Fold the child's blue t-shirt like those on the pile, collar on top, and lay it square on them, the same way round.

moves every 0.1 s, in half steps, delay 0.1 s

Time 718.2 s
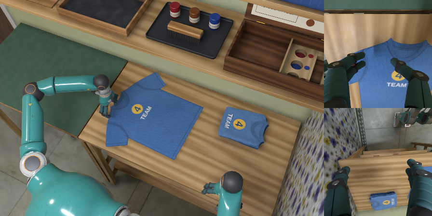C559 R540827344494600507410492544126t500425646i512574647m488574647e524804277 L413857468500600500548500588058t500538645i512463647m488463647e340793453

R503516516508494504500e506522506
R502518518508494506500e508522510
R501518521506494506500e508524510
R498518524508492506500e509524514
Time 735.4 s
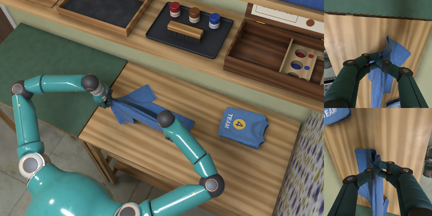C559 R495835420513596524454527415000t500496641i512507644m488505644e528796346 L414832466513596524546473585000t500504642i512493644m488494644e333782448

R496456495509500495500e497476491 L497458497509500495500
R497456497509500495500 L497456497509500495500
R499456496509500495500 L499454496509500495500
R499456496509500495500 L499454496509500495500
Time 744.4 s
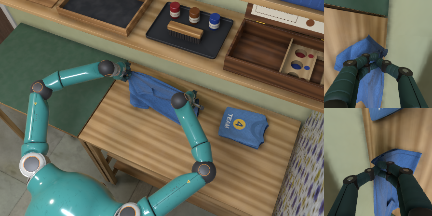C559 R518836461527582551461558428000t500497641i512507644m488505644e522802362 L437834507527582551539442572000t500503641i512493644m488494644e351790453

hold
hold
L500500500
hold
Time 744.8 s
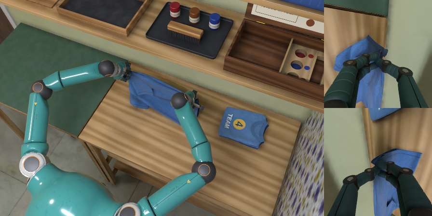C559 R518836461527582551461558428000t500497641i512507644m488505644e522802362 L437833507527582551539442572000t500503641i512493644m488494644e351790453

hold
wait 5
R502498506 L502498506
R506496511 L506496511
R507496515 L509496514
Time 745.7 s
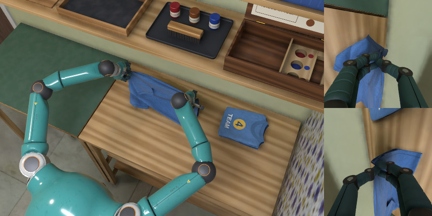C559 R518835462527582551461558428000t500497641i512507644m488505644e522802362 L437833508527582551539442572000t500503641i512493644m488494644e352790453

R510496516 L510496516
R511496520 L510498518
R511498520 L510500518
R511500520e490496514 L511500520
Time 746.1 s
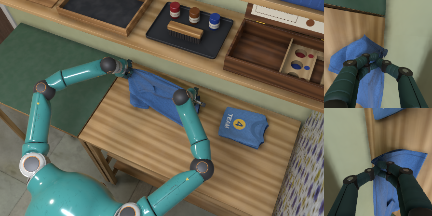C559 R520834466527582551461557428000t500497641i512507644m488505644e520802366 L439833511527582551539442572000t500503641i512493644m488494644e355791453

R510502518e490494514 L508500518
R507502515 L507502515
R506502511 L506502513
R504502507 L504502507
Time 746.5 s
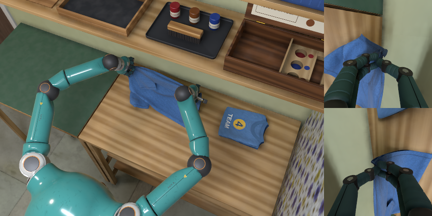C559 R522835469527582551461557428000t500497641i512507644m488505644e518801368 L441833515527582551539442572000t500503641i512493644m488494644e358791453

hold
L500500500
hold
hold
hold
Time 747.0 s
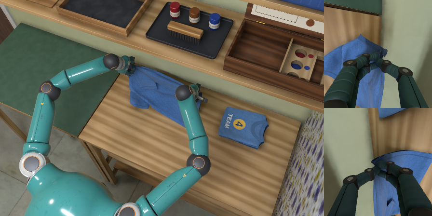C559 R522835470527582551461558428000t500497641i512507644m488505644e517802368 L442833516527582551539442572000t500503641i512493644m488494644e359792453

hold
R496504493 L496502495
R491506486 L492504490
R489506480502502499500 L491506486502502499500
R489508479 L489508485
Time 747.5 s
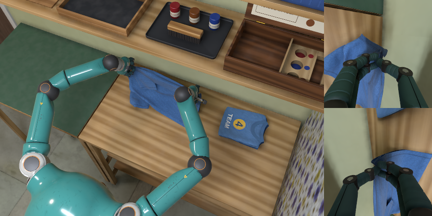C559 R521836468528582551461558428000t500497641i512507644m488505644e518802367 L441834514527581551539442571000t500503641i512493644m488494644e358792453

R487510479502502499500 L489510485501502497500
R487510479503502497500 L489510485503502497500
R486512477 L488510483504502499500
R485514473502502499500 L487514481502502499500
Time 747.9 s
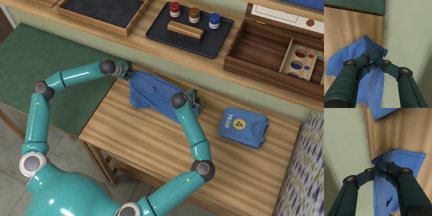C559 R518838463530580552461560430000t500497641i512507644m488505644e522803362 L438836510530580553539440569000t500503641i512493644m488494644e351792453

R485516473504504499500 L487516479502504499500
R483516474 L485516480504504499500
R483518474502502499500 L485516480503502497500e474498498
R483520474504502499500 L487518479503502497500e476498498
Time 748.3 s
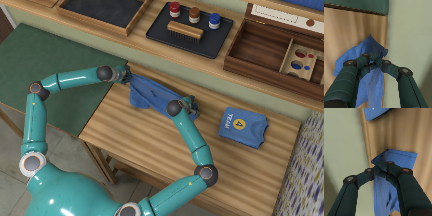C559 R514842457532578554460562433000t500497641i512507644m488505644e525805358 L435840506532578554540437567000t500503641i512493644m488494644e345793453

R483520474503502497500t500527480 L487520481504502499500
R483522474503502497500 L487522481504502499500
R483524474504502499500 L485522482503502497500
R484524476504502499500 L485522482503502497500
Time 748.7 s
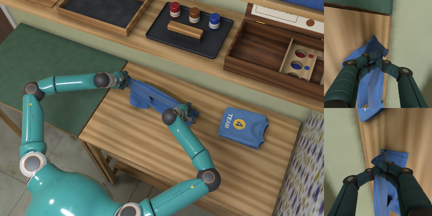C559 R510847451534576555460565435000t500497641i512507644m488505644e527807354 L432844501534576556540435564000t500503641i512493644m488494644e340794453

R484522476503502497500e505504490 L487524481504502499500
R484522476503502497500e506502487 L487524481504502499500
R486522477 L487522481501502497500
R487522479502502499500 L487520481501502497500
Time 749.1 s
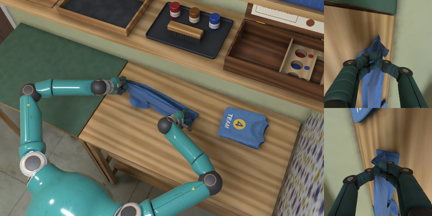C559 R507851446536574557461567437000t500497641i512507644m488505644e528808352 L430849498536574557540433562000t500503641i512493644m488494644e336795453

R487522481 L488522483
R487522481502502499500 L489520485502502499500
R488520483 L489520485
R488518483 L490518484502500499500
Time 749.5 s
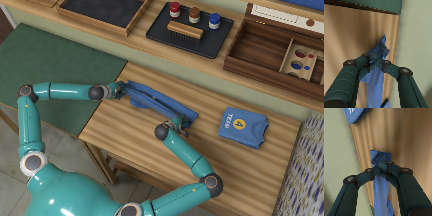C559 R504856442537573557460568439000t500497641i512507644m488505644e529810350 L427853494537573557540431561000t500503641i512493644m488494644e333797452

R490516484502500499500 L491518486
R491516486 L492518488
R492516488499502498500 L492514490502502499500
R492514490499502498500 L494510494
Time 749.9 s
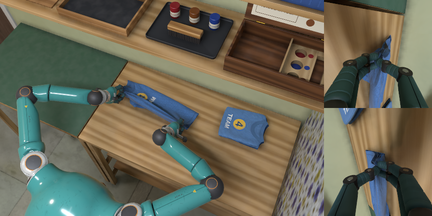C559 R502860438538572558460569440000t500497641i512507644m488505644e529813350 L425857491538572558540430560000t500503641i512493644m488494644e330799452

L496508495
R499502498
L500500500
hold
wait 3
